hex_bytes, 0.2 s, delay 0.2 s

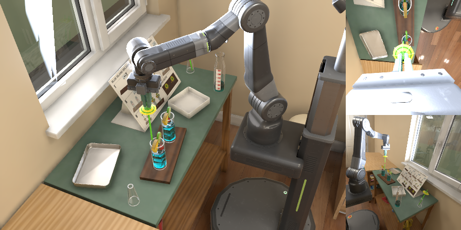R -147 864 1023, 0 100 1, 97 0 -24, 5. Base. Camera 1220, -4 67 74, 100 6 0

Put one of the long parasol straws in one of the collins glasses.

8037F986F7F07F5800F5A800800800
